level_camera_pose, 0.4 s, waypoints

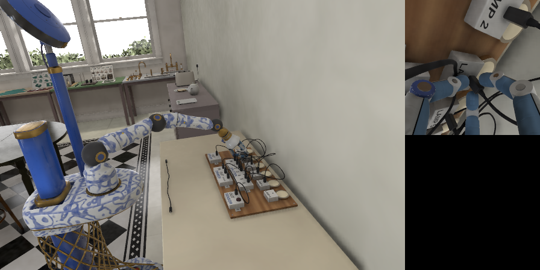R 184 694 1359, 61 79 6, 79 -61 7, 18, tips 0 -14 145, 16 9 147, -16 9 147. Base. Camera 750, -3 38 93, 100 9 0
R546673590561579506579439507018t500500500i500500500m500500500 B500500500

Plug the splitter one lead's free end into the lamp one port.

R541662589560580506579439507031t500488503i502501500m497501500
